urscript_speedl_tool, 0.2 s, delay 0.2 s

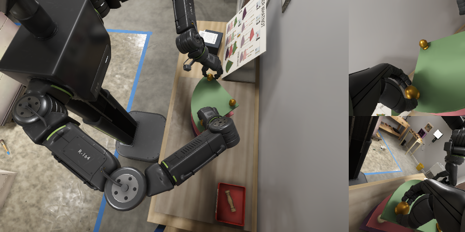R 60 676 214, 1 100 1, -31 -1 95, 26, tips 13 20 105, 20 58 105, 5 59 105, -8 34 56, -18 33 50. L 99 675 422, 0 100 0, -98 0 19, 28, tips 13 -20 105, 20 -61 105, 6 -60 105, -8 -34 55, -18 -33 50. Base. Camera 941, -8 94 34, 100 8 0

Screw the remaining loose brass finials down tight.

speedl(in_tool([0.000, -0.001, 0.003, 0.02, 0.03, 0.00]), a=5) # right
rq_move(194) # right
set_thumb([-0.001, -0.010, 0.001]) # right
set_index([0.000, -0.006, 0.000]) # right
set_middle([-0.003, -0.003, 0.000]) # right
set_ring([0.000, 0.000, 0.000]) # right
set_little([0.000, 0.000, 0.000]) # right
speedl(in_tool([0.000, 0.000, 0.000, 0.00, 0.00, 0.00]), a=5) # left
rq_move(182) # left
set_thumb([0.000, 0.000, 0.000]) # left
set_index([0.000, 0.012, 0.000]) # left
set_middle([0.000, 0.013, 0.000]) # left
set_ring([0.000, 0.000, 0.000]) # left
set_little([0.000, 0.000, 0.000]) # left
set_base([0.000, 0.000, 0.00])
